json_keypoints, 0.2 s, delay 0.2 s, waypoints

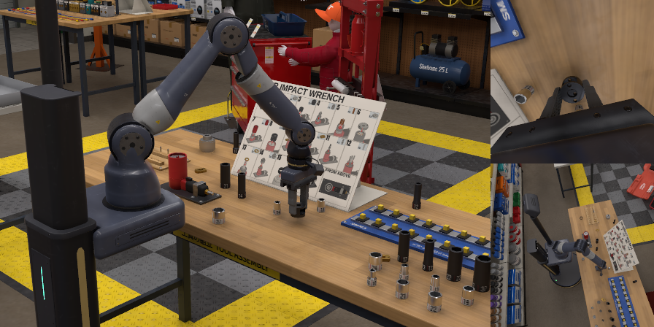R 446 -249 44, 0 0 -100, -100 -7 0, 42. Base. Camera -1033 -1459 833, 68 65 -33, 69 -72 0
{"arm": {"points": [445.5, -248.9, 164.2, 476.2, -246.8, 44.2, 414.9, -251.1, 44.2]}, "base": [0.0, 0.0, 0.000]}

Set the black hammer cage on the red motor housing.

{"arm": {"points": [445.2, -241.2, 246.4, 470.2, -239.5, 126.3, 418.5, -242.9, 126.6]}, "base": [-0.1, -0.4, 0.000]}
